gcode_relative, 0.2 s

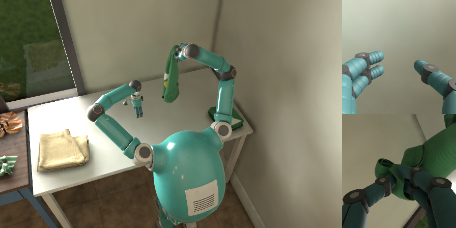R 495 -132 579, 79 -4 -61, -52 48 -71, 0, tips 0 -9 146, 12 5 147, -12 5 147. L 467 143 194, 0 1 -100, 100 1 0, 42, tips 0 30 146, 12 -29 147, -12 -29 147. Base. Camera -726 443 1608, 59 -27 -76, -37 -93 4

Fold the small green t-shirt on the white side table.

T1 G91 G1 X-17.6 Y1.0 Z-15.2 A5.1 B3.7 C-3.9 S0.0
